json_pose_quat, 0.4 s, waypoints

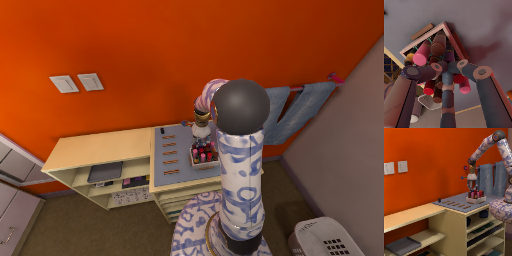R 455 15 954, 0 0 -100, 49 -87 0, 0, tips 0 -8 145, 7 4 145, -7 4 145. Base. Camera 17 137 1552, 67 -12 -73, -18 -98 0
{"arm": {"position": [0.455, 0.015, 0.954], "rotation": [0.000, 0.967, 0.255, 0.000], "gripper": 0.000, "thumb": [0.000, -0.008, 0.145], "index": [0.007, 0.004, 0.145], "middle": [-0.007, 0.004, 0.145]}, "base": [0.000, 0.000, 0.000]}

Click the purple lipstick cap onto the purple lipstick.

{"arm": {"position": [0.454, 0.015, 0.965], "rotation": [0.001, 0.967, 0.254, -0.001], "gripper": 0.006, "thumb": [0.000, -0.011, 0.147], "index": [0.009, 0.005, 0.146], "middle": [-0.009, 0.005, 0.147]}}
